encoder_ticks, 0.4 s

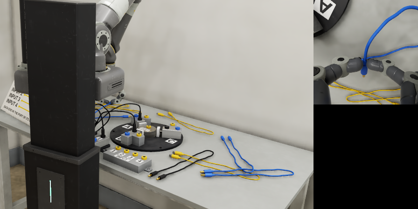R joints 11 48 37 122 -75 36 -44, 474 161 93, 4 -1 -100, -38 92 -3, 5, tips 0 -17 158, 30 109 169, 0 11 161, -30 109 169. Torso joints 876. Base. Camera -1023 -729 636, 88 38 -30, 41 -91 6
2168,2594,2469,3440,1196,2457,1544,5,0,-17,158,30,109,169,0,11,161,-30,109,169,876,0,0,2048

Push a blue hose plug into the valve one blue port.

2119,2564,2482,3583,1111,2462,1455,0,0,-6,151,30,105,170,0,-8,148,-30,105,170,877,0,0,2048
